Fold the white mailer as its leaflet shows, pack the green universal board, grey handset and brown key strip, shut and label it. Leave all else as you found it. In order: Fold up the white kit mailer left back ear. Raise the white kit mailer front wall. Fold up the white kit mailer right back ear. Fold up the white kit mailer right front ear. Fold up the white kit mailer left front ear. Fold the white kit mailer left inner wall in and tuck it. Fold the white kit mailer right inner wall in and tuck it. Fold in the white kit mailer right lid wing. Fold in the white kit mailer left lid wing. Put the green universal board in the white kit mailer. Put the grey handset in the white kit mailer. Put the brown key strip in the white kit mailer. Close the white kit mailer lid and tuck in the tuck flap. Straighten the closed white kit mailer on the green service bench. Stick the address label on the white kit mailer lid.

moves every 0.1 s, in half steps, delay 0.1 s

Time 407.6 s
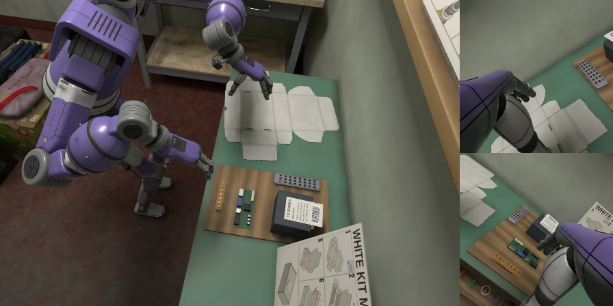C554 R480674363500600500600500494096t515488623i521606624m504606625r487607622e394665353 L524668431500600500400500506096t515512623i521394624m504394625r487393622e504625508

hold
B499502498
B496506493
B492513486
B488519479
B485525473
B482530468
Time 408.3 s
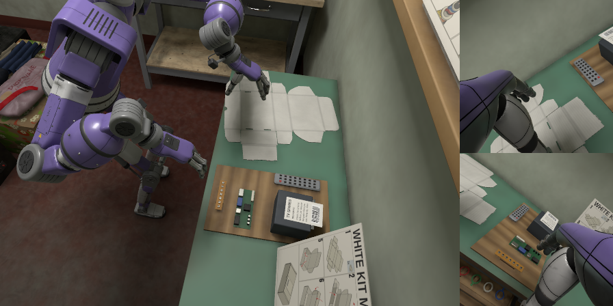C554 R474674365500600500600500491096t515488623i521606624m504606625r487607622e388665358 L521668431500600500400500509096t515512623i521394624m504394625r487393622e503625509

B480534464
B479536461
B478538459
B478538458
B479537460
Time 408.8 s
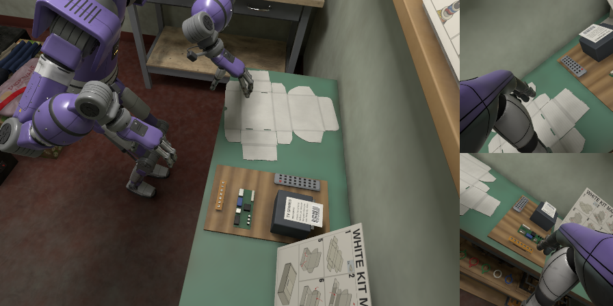C554 R452674375500600500598500478096t515488623i521606624m504606625r487607622e366665380 L507668435500600500402500522096t515512623i521394624m504394625r487393622e500625514

B480534463
B482531466
B484526471
B487521477
B491515484
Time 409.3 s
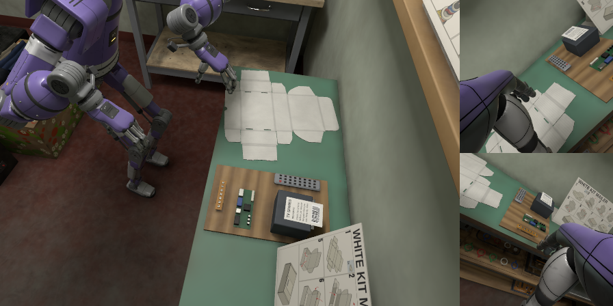C554 R432674388500600500594500466096t515488623i521606624m504606625r487607622e347665403 L495668440500600500406500534096t515512623i521394624m504394625r487393622e498625520

B495509491
hold
hold
hold
hold
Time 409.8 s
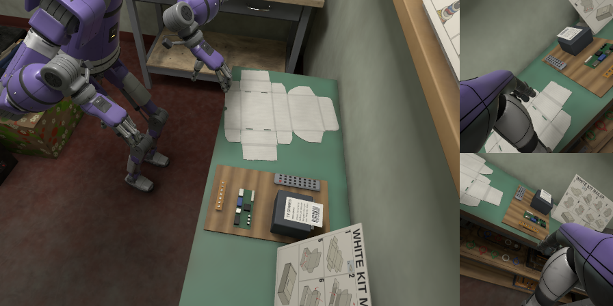C554 R428674392500600500593500463096t515488623i521606624m504606625r487607622e343665410 L492668442500600500407500537096t515512623i521394624m504394625r487393622e498625521

hold
L513506520
L527512541
L543518565502498501500
L554522581
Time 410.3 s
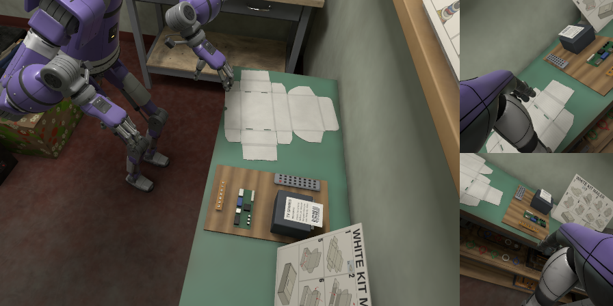C554 R428674391500600500593500463096t515488623i521606624m504606625r487607622e343665409 L494669445500600500407500537096t515512623i521394624m504394625r487393622e499625525

L562526590500498503500e511510604
L564526594e505506609
L563526593500498500500e497506606
L561528594502498501500e490506603
L561526592500498503500
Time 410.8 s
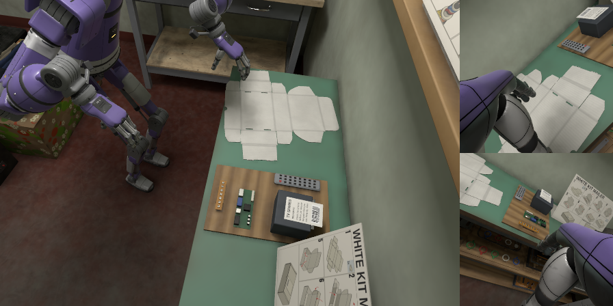C554 R428674392500600500593500463096t515488623i521606624m504606625r487607622e343665410 L510675468499600500407499536096t515512623i521394624m504394625r487393622e501628552

L563526593
L564526594500498500500
L563526596502496501500e470500583
L563526593e469496574
L564526594e466496567
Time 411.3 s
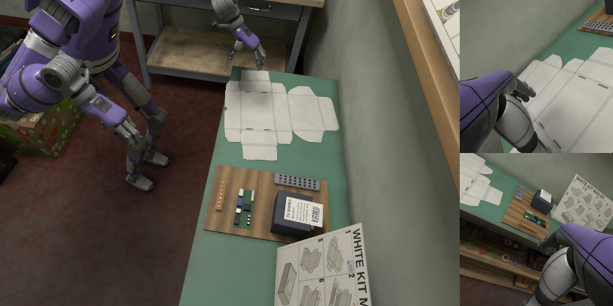C554 R428674392500600500593500463096t515488623i521606624m504606625r487607622e343665410 L526682492497600501406497534096t515512623i521394624m504394625r487393622e495630576

L563526596500498500500e466498562
L563526596500496500500
L559526590
L554522578502498501500
L543518565
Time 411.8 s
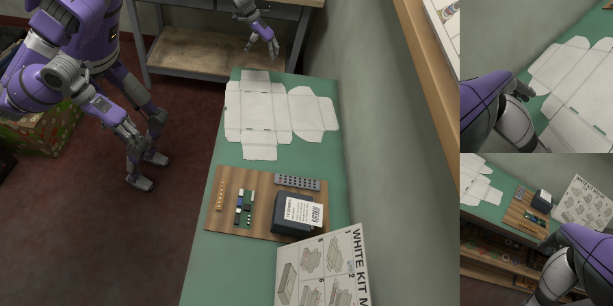C554 R428674392500600500593500463096t515488623i521606624m504606625r487607622e343665409 L542689516497600501405497532096t515512623i521394624m504394625r487393622e487629591

L531512546
L518506526
hold
hold
hold
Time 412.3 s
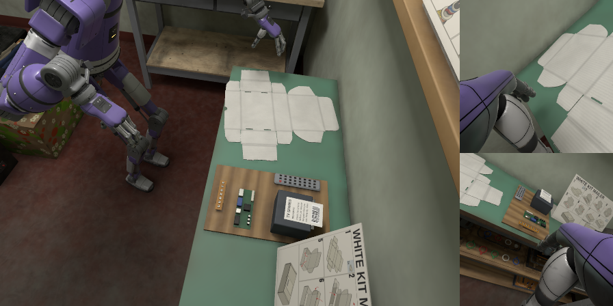C554 R428674392500600500593500463096t515488623i521606624m504606625r487607622e343665409 L549692526496600502405496532096t515512623i521394624m504394625r487393622e484630594

hold
hold
L500500497
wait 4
R506504499501500498500
R514508495505502496500
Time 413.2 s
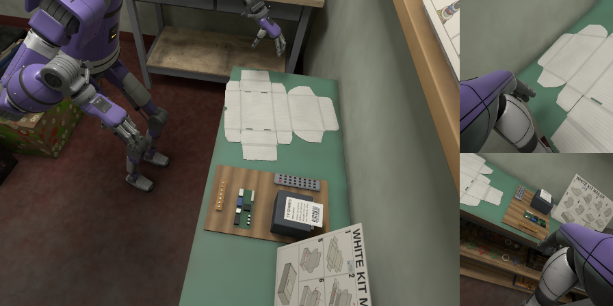C554 R428674392500600500593500463096t515488623i521606624m504606625r487607622e343665409 L549691526496600502405496532096t515512623i521394624m504394625r487393622e484630594

R523514493509502492500e516518505
R536518489511504488500e525526507
R546524489515504486500e532532507
R558532489519504485500e539534505
R572538492521502483500e548540506 L500502500
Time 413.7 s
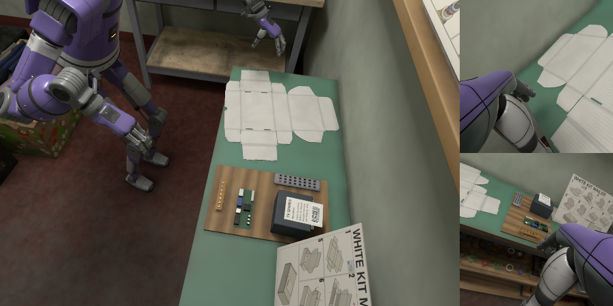C554 R437679390509599510592496460096t515488623i521606624m504606625r487607622e348670410 L549691526496600502405496532096t515512623i521394624m504394625r487393622e484629594

R586544495522502481500e558542506
R599546502522502481500e567542508
R613550513522500481500e576542510
R625550524520498480500
R641552539519496482500
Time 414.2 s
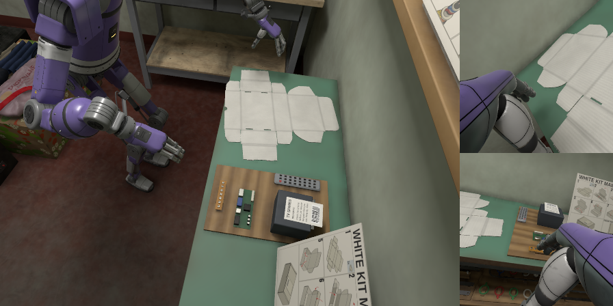C554 R462690391523593530590490458096t515488623i521606624m504606625r487607622e364680411 L549692526496600502405496532096t515512623i521394624m504394625r487393622e484630594

R650548551515492484500e606526510
R653542566511488486500e610516508
R654536579507486488500e612506507
R657528591501484488500e617498511
R649518595493484490500e617486511
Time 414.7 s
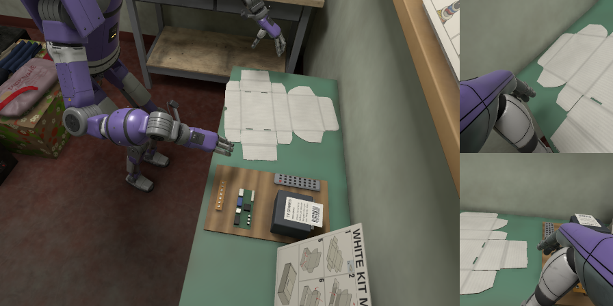C554 R501701407530585543593484466096t515488623i521606624m504606625r487607622e392685412 L549692526496600502405496532096t515512623i521394624m504394625r487393622e484630594

R637514591488484496500e618474514
R614508569484486508500e615462514
R593502546481490518500e610452513
R575494530479492521500e603444513
R565484520476494522500e592440515
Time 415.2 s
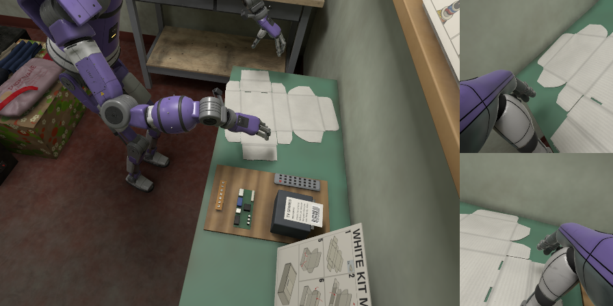C554 R531704425519591536597487480096t515488623i521606624m504606625r487607622e422677415 L549692526496600502405496532096t515512623i521394624m504394625r487393622e484630594

R559476512473496519500e585434517
R548474503474498518500e571436516
R538466496475500516500e561438516
R532466491475502513500e551444516
R524466491477502510500e539450515
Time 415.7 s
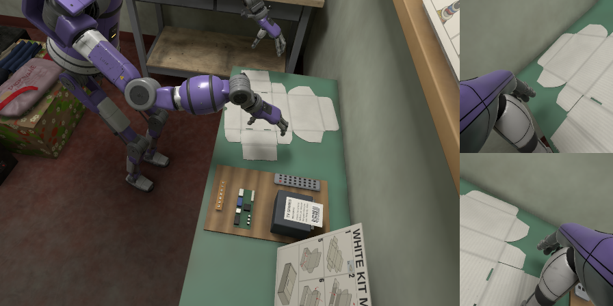C554 R544698425502599515599501484096t515488623i521606624m504606625r487607622e443661419 L549692526496600502405496532096t515512623i521394624m504394625r487393622e484630594

R520468490481502508500e533456513
R513476490485504506500
R509482492489502504500
hold
R501496498
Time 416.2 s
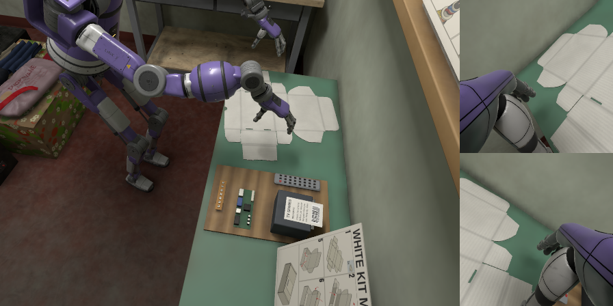C554 R547692422496600501598504482096t515488623i521606624m504606625r487607622e451651422 L549692526496600502405496532096t515512623i521394624m504394625r487393622e484630594

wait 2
R500504500 L500504500
R500518500e502520507 L500516500499500502500e497530500
R499536502500500503500e503546510 L497534500e496564502
R499554502e504568511 L496552502e493590502
R500554500e503572510 L500554500e494592501
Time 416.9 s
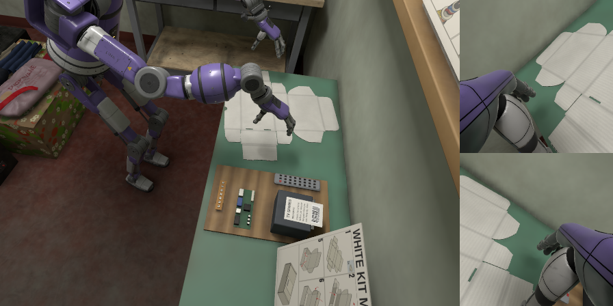C554 R547696422495600501598505482096t515488623i521606624m504606625r487607622e451655424 L549695526495600501405495532096t515512623i521394624m504394625r487393622e484636594

R500552500e501568508 L500552500500500500500e495586496
R500546500e501562506 L502546501e497576498
R501538498e502556504 L502540501e497570498
R501540498e504558505 L501542498e496576495
R503532500498500499500e504554505 L501534498e496574495
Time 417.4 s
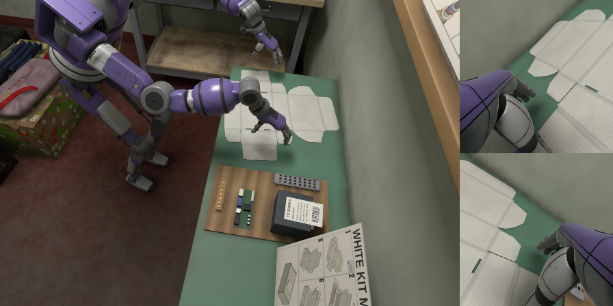C554 R547709422495600501598505482096t515488623i521606624m504606625r487607622e452672425 L549708526495600501405495532096t515512623i521394624m504394625r487393622e483657594

R502518501e504542508 L501522498501500498500e495564494
Re502520507 L502504501e495538494
hold
hold
hold
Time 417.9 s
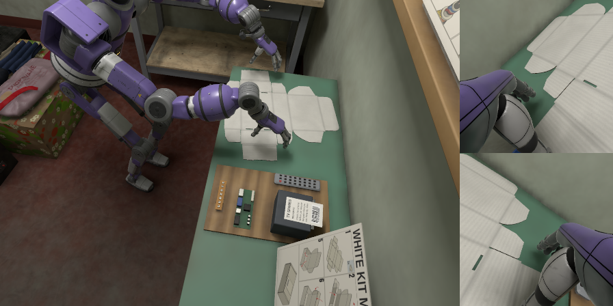C554 R547712422496600501598504482096t515488623i521606624m504606625r487607622e453680427 L549712526496600502405496532096t515512623i521394624m504394625r487393622e482670592

R500502500
R500508500 L498510499
R498524499 L498524499
R497540498501502498500 L498540499
R498546499 L498546499
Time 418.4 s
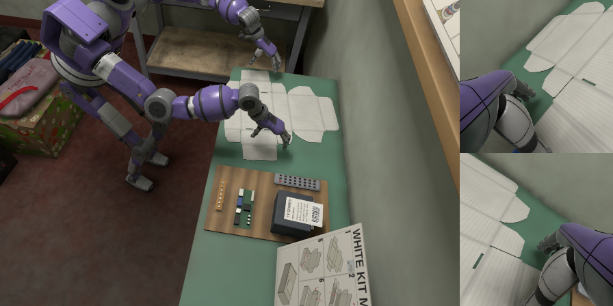C554 R547715422495600501598505482096t515488623i521606624m504606625r487607622e453680427 L549715526496600502405495532096t515512623i521394624m504394625r487393622e481670592

R498542499 L498544496498500499500
R498530499 L498534499
R498522499 L498524499
R498518499 L497518500
R497518500 L497518500
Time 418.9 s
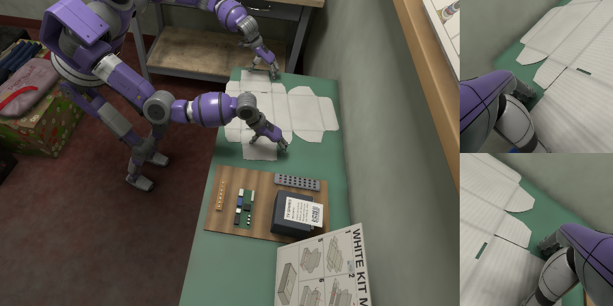C554 R547723422496600501598504481096t515488623i521606624m504606625r487607622e451684428 L549724525497600501405497532096t515512623i521394624m504394625r487393622e480674592

hold
hold
hold
R486508499 L492510501
R470502500 L483506499m501500502
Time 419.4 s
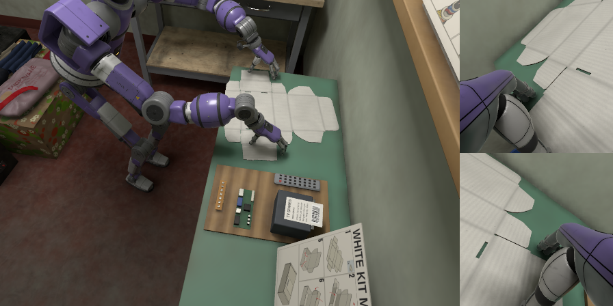C554 R547724422499600501598502481096t515488623i521606624m504607624r487607622e450685428 L549724525499600501405499532096t515512623i521394624m504394624r487393622e479674592

R452502501m500497502 L472502501
R436502502m500495502e449534464 L460502500
R428502503m500495502e441532458 L452502501m501507502
R424504505 L448504503
R425504506m500495501 L448504503m500507501
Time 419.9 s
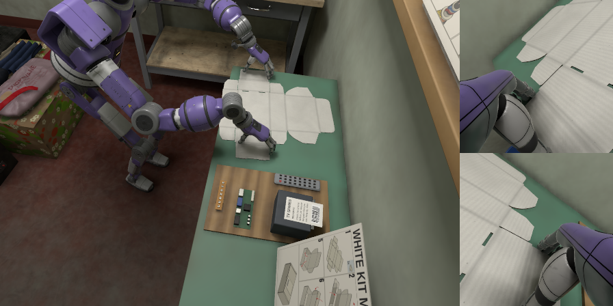C554 R534724422498600500598502481096t515488623i521606624m504609626r487607622e439693421 L541724525498600501405498532096t515512623i521393624m504390625r487393622e477673596

R424504505 L448506503
R426504504m500494500 L450506502m500507500
R431506505 L456504502
R442504504 L465504503m501506501
R455504503 L473504502
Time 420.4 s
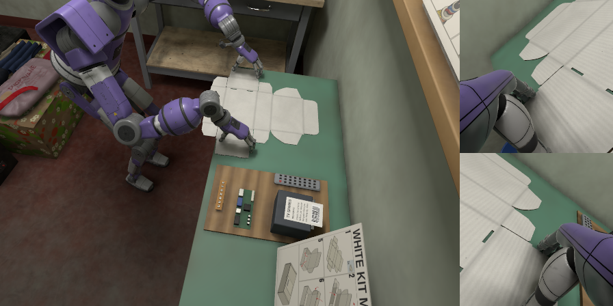C554 R516724424498600501598502481096t515488623i521606624m504606625r487607622e424701416 L529724526498600501405498532096t515512623i521394624m504394625r487393622e472670601

R474504501 L484504501
hold
R497504500
hold
Rm499497501 Lm500505501
L494506501
R497504500500498503500 L489506502500498503500
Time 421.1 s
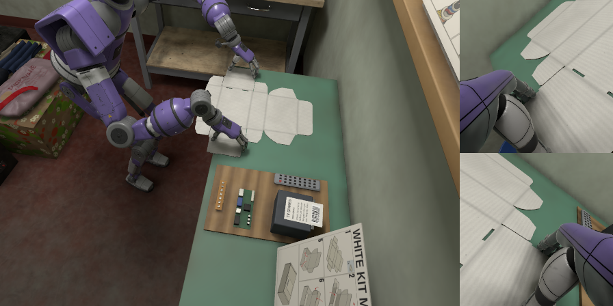C554 R510724424497600501598503481096t515488623i521606624m504606625r487607622e420702415 L526724526498600501405497532096t515512623i521394624m504394625r487393622e471669602

L486506502
R497504500500498503500 L488506503
L492506501502498504500
hold
hold
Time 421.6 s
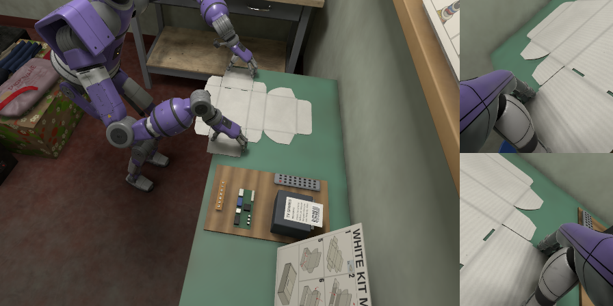C554 R510724424497600501598503483096t515488623i521606624m503607625r487607622e419702415 L524724527498600501405498530096t515512623i521394624m504393625r487393622e471669603

Rm501496501
R499502502t500502501i500497501m501498501r500497500 L496502502t500498501i500503501m500506500r500503500
R500484503t500508501i500492501m501499500r500492500 L499484502t500492501i500508501m500509500r500508500
R502464511500498500500t500512501i500489501r500488500 L503464500499502502500t500488501i500511501m499500500r500512500
R500460540500496493500t500512501i500490500r500493500 L514456495495508496500t500486501i500513500m500496500r500512500
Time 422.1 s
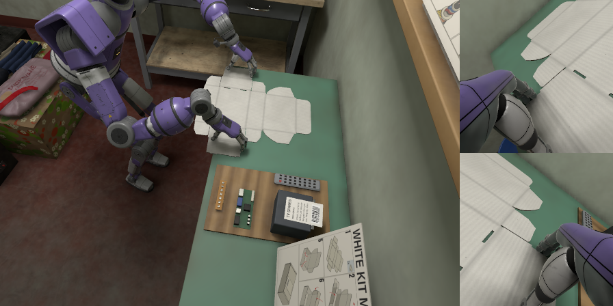C554 R510722425496600501598504483096t515491624i521600625m504605626r488601622e420702415 L524722527497600501405496530093t515509624i521400626m504400625r488399622e471669603

R496472575498492486500t500509502i500497501m500497500r500499500 L522462491490516490500i500511500r500512500
R491484598499490482500t500495499i500499500m500498500r500498500 L528476489486524485500i500512500r500512500
R492486607499490479500t500496498i500497500m500493500r500495500 L530490487485528484500t500498498i500505500r500510500
R490490613499490479500t500498499i500498500m500489500r500495500 L532494487485528481500t500493499i500505500r500505500
R490490613499490479500t500502499i500498500m500488500 L532496484485528481500t500498500i500502500m500502500r500495500
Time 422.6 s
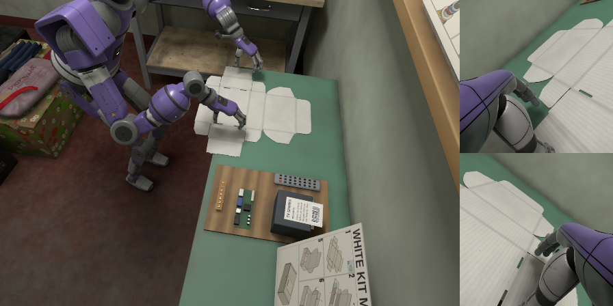C554 R509715446511599500599489490083t515498625i521592626m504600625r488593622e420706421 L531715523507599491412510547075t515495625i521416625m504394625r488417622e470664605

R491490611499488479500t500504500m500495500 L534496485485528481500t500485499i500510499m500507500r500495500
R491494601499490479500t500504500m500497500e493520540 L532496487483528482500t500497500i500502500m500505500r500503500
R493514572499492479500t500515501i500493500m500496500 L532496487482528481500t500497500m500508500r500505500
R493532542500496480500t500501500i500500499m500499500 L531496486483528479500m500511500r500505500
R494536518500498487500t500508500i500496500m500497500 L529496485485528481500m500512500
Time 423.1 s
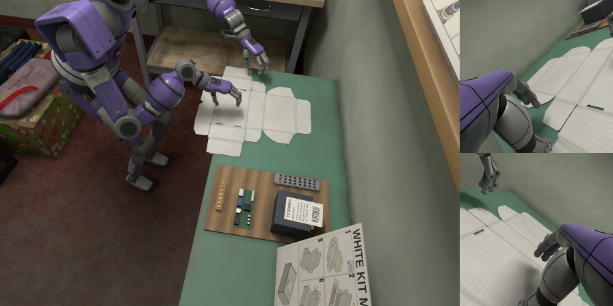C554 R508715470530596499596470498065t515508625i521587626m504590625r488592622e417712432 L539714519519595474430532564060t515487624i521420625m504403625r488418622e469663606

R496526505500498493500t500494499i500504500m500501500 L528496486486526485500m500512500
R500518500 L528496489486522485500t500495500i500503500m500501500
R501512498501500498500 L526498492488518486500t501480497i500511499m500503500
R500512500 L526498492491518486500t500501500i500499500m500503500
R498510499t500496500 L523500490490520487500i500496500m500505500
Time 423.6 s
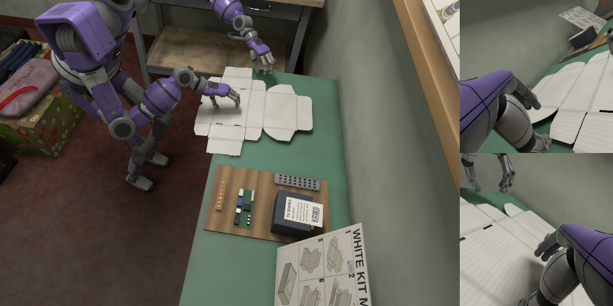C554 R508720471535594500594465499069t515506624i521591626m504590625r488592622e411714433 L547712516524588459449548571041t516476624i521426625m504414625r488419622e473663604

R498508499t500495500 L520502490488522486500t499509501i500496500m500507500r500503500
L512512494488520489500t500504500i500498500m500503500r500501500
L504524498489516492500r500499500
L498534499489514494500
L497534500491514496500t500501500r500499500
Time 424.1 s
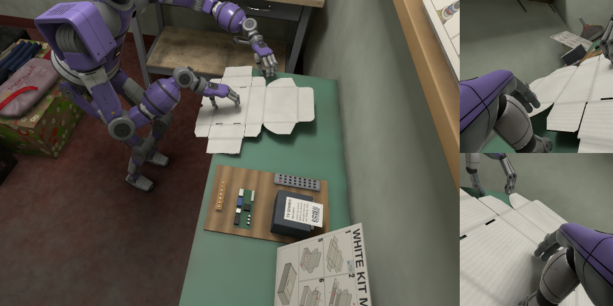C554 R508721471535594500594465499072t515503625i521591626m504590625r488592622e410714433 L550715514524581446466559573051t515486624i521420625m504420625r488420622e471679597

L500524500
Rt501497500 L500510500498504499500
hold
hold
Rt500499499
hold
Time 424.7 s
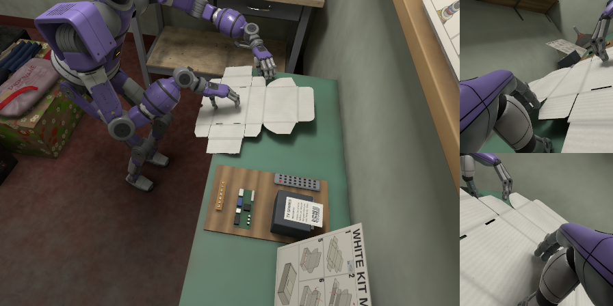C554 R508721471534594500594466499073t515502625i521591626m504590625r488592622e410714433 L550719513523578442471562573052t515486624i521420625m504420625r488419622e470685593

hold
L502500501
hold
Rt500500501
hold
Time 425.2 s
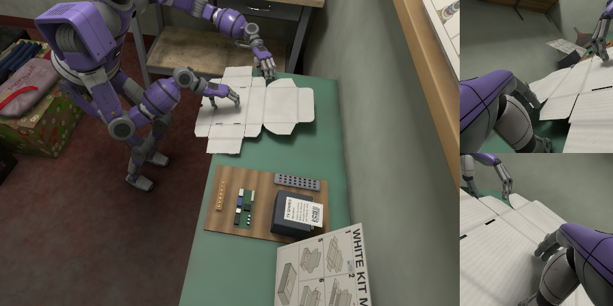C554 R508721471534594500594466499074t515501624i521591626m504590625r488592622e410714433 L550719514523578442471562573052t515486624i521420625m504420625r488419622e470685593

Rt500501501
Rt500501500
L501502498
L498500489
L497500478
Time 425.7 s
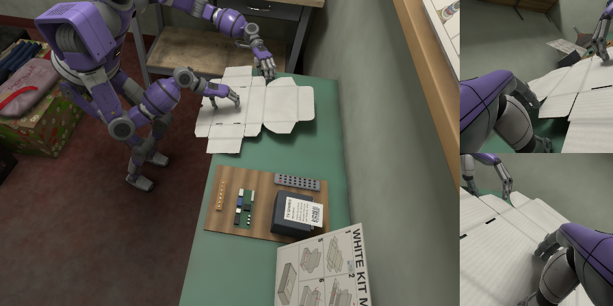C554 R507721471534594500594466499073t515502624i521591626m504590625r488592622e410714433 L550719514523578442471562573052t515486624i521420625m504420625r488419622e470685593

L496496469
L497492470
R503500500499500504500t499501500 L495484476
R506498499499500512500 L497480480
R507496500501500516500t499501500e532488497 L498486489
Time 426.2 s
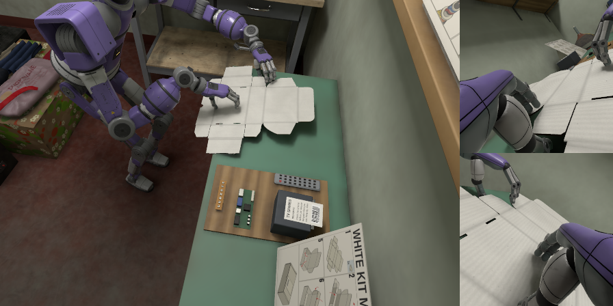C554 R507721471533594500594467499073t516502624i521591626m504590625r488592622e411714433 L549717507523578442471562573052t515486624i521420625m504420625r488419622e472685591

R506496502501500516500e537484491
R506498509501500518500e544478488
R505502516500500523500e553474490
R507502520499500524500e556470492
R507506518499500524500e550476503
